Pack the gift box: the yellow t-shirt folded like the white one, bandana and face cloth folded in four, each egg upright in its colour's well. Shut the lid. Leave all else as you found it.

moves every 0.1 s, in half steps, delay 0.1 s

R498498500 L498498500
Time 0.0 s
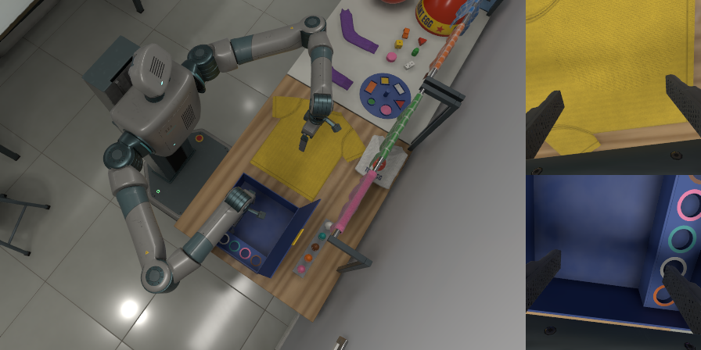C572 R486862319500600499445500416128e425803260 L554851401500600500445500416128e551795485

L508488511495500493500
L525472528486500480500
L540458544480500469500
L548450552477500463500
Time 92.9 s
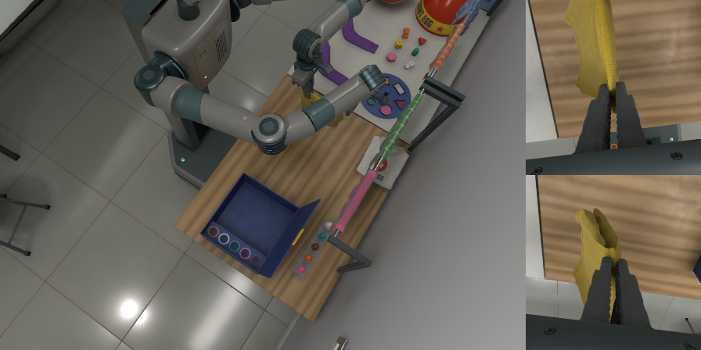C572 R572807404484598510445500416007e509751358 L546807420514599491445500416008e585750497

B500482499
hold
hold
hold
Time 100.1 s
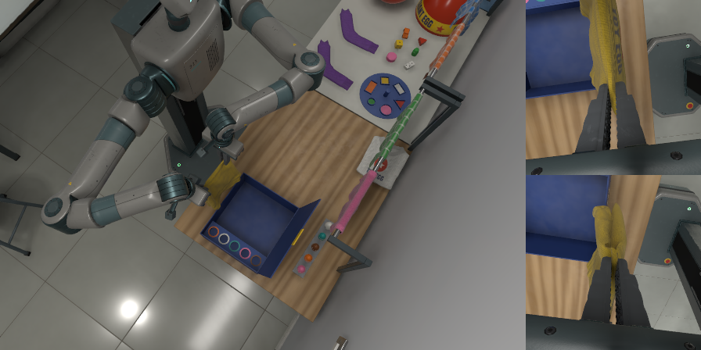C572 R456808332516596524416500555006e364765303 L472808358496600494416500555007e540754416

hold
hold
hold
hold
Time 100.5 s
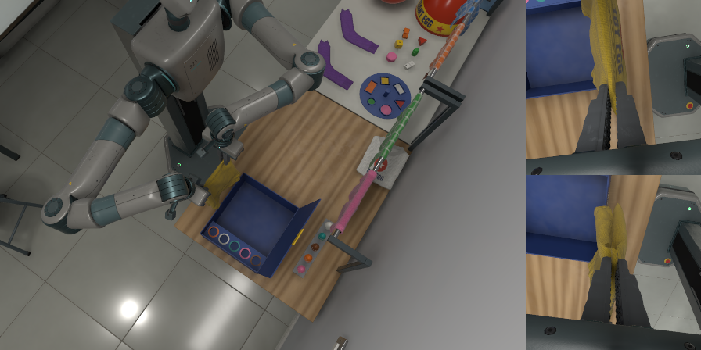C572 R456808332516596524416500555006e364765303 L472808358496600494416500555007e540754416

hold
hold
hold
hold
hold
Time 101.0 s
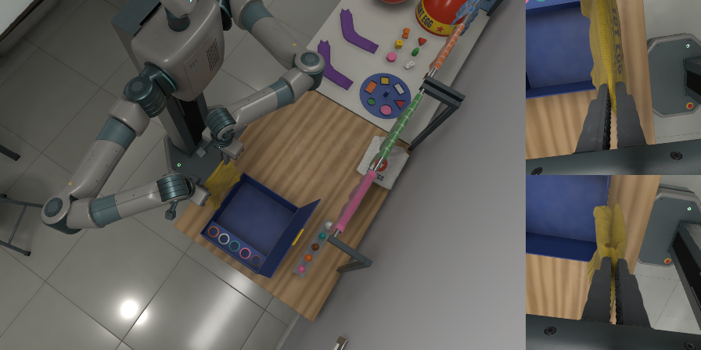C572 R456808332516596524416500555006e364765303 L472808358496600494416500555007e540754416

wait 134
R488498510 L488500512
R475500519 L475502521
R468504524 L468506526
R468508524 L466508526
R473510521 L473512521
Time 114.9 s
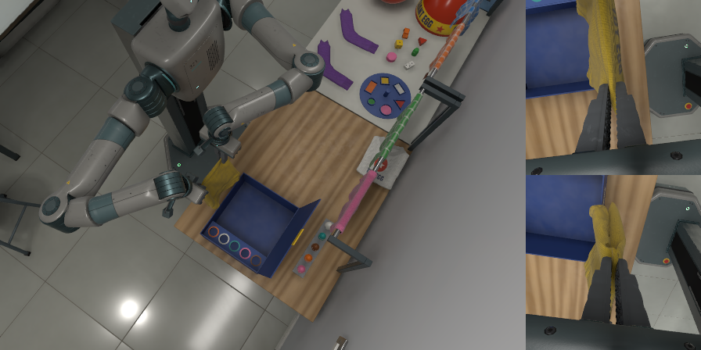C572 R453809334516596524416500555006e361766305 L469809360496600494416500555007e539754416

R478514516 L479514518
R486516513 L486516513
R491520508 L492520510e497506496
R495526505 L497528507500500498500
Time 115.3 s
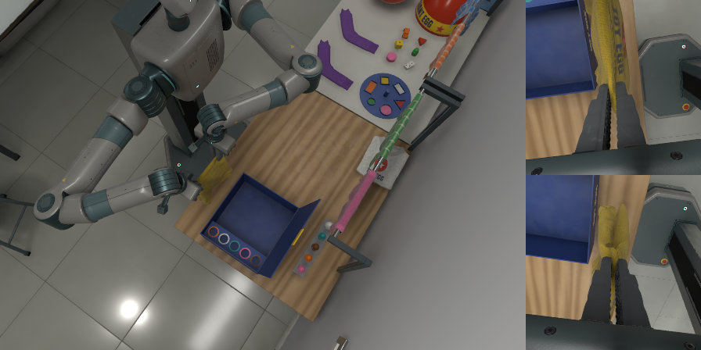C572 R449811337516596524416501555006e357767307 L465811363496600494416500555007e538756415

R498534502498500498500 L501536504
R502544502 L502544502497500496500
R504552499497500496500 L504550499497500496500
R506554497497500494500 L506554499497500496500
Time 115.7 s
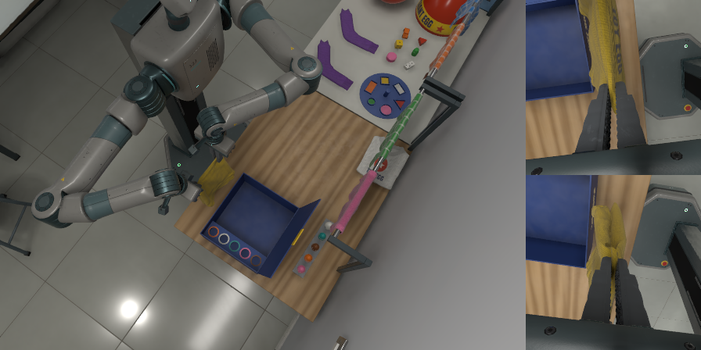C572 R448816337517596524416501555006e355767308 L465816363497600494416501555007e538758415

R508552497 L508554499497500494500
R511546494495502495500 L511546496495500495500
R517538493495502495500 L517540493495500493500
R528530485495500493500 L530532485495500493500
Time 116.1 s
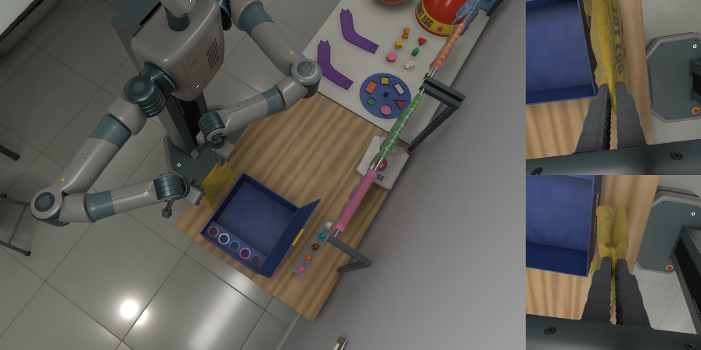C572 R450827336519596522416504554006e353768309 L466827362500600492416504554007e538762414

R542524476494500491500 L543526478497500492500
R555522466494500491500 L557522467495500493500
R564522460494502491500 L564522462494500491500
R566524460494500491500 L566524460494500491500
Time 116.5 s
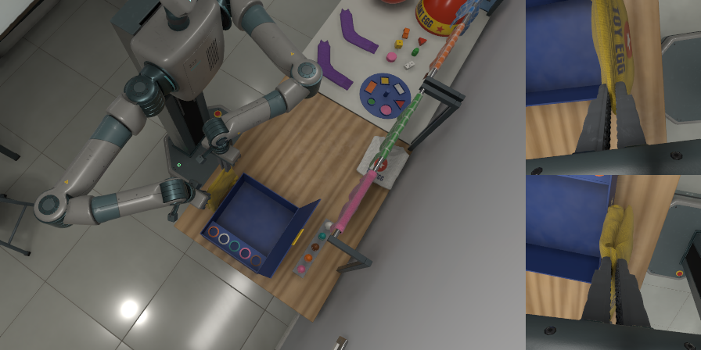C572 R456832332523595520416509554006e357769307 L473832358504599489416509554007e540764415

R564526460492500491500 L564526462494500491500
R554530464492502491500 L557532467494500491500
R549536469494502491500 L552536470494502491500
R544544472494502491500 L546544473494502491500
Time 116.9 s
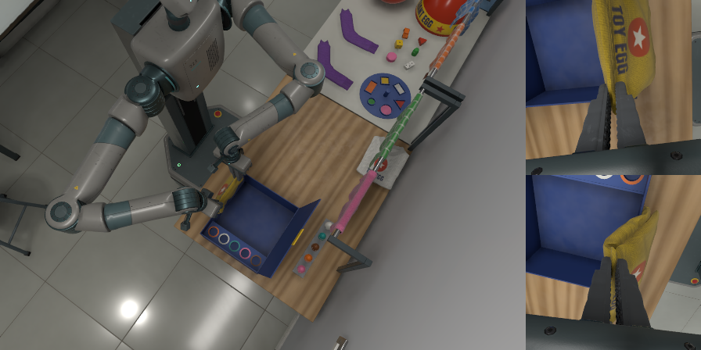C572 R467837325528595517417515554006e364769303 L484837351509599486417515554007e542766417

R542552474494500491500e532504486 L542550474495500493500e502518500
R540556475495500493500 L540558476495500493500
R539560477495500493500 L539562479495500493500
R535560480495502493500 L537564481495500493500
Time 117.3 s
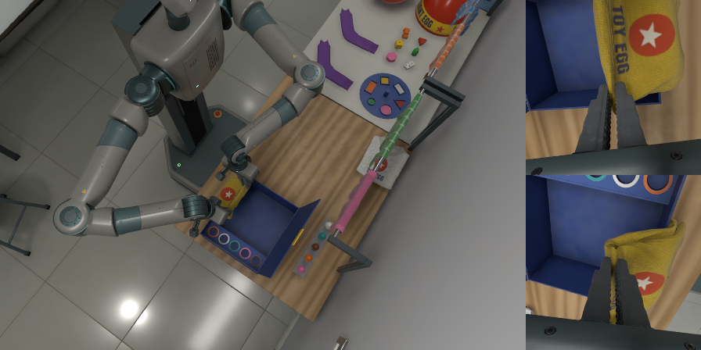C572 R474845321532594515418519553006e370770300 L491844347512598484418519554007e543770418

R531562482495502493500 L534562484495500493500
R527560483495502493500 L530562485
R526562485495500495500 L526562487495500495500
R524562486495500495500e533516490 L524564488497500494500
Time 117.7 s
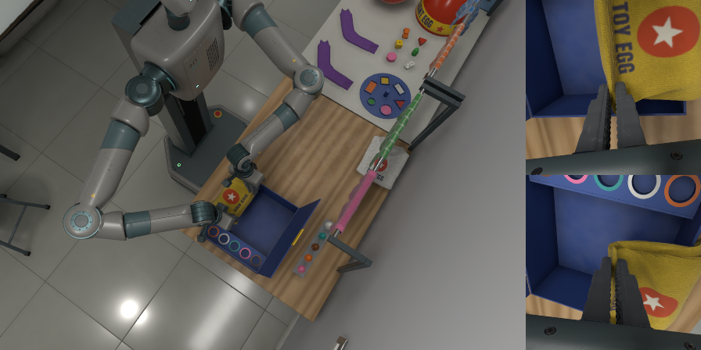C572 R481857316535593512419524553006e375773299 L497857342516597481419524553007e543776418

R522564486e533516490 L522564488497500494500
R520562488497500494500e531518492 L520564488497500494500
R520558486e531518492 L520560488
R520554488497502494500 L521554490497500496500
